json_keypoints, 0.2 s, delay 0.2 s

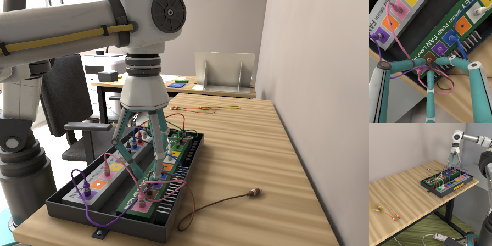R 305 -516 86, 1 0 -100, 88 -47 1, 24, tips 0 -18 200, 17 10 200, -15 9 199. Base. Camera 186 -887 346, 44 82 -36, 89 -46 2
{"arm": {"points": [303.3, -516.3, 206.1, 285.1, -505.8, 85.9, 324.0, -526.3, 86.3], "thumb": [0.0, -17.9, 199.6], "index": [17.5, 9.7, 199.8], "middle": [-14.9, 8.8, 199.4]}, "base": [0.0, 0.0, 0.000]}

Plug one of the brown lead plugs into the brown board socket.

{"arm": {"points": [316.0, -523.7, 243.0, 318.8, -506.9, 122.2, 344.9, -541.1, 125.8], "thumb": [0.0, -17.4, 199.7], "index": [16.5, 9.9, 200.0], "middle": [-14.8, 8.9, 199.6]}, "base": [0.0, 0.1, 0.000]}
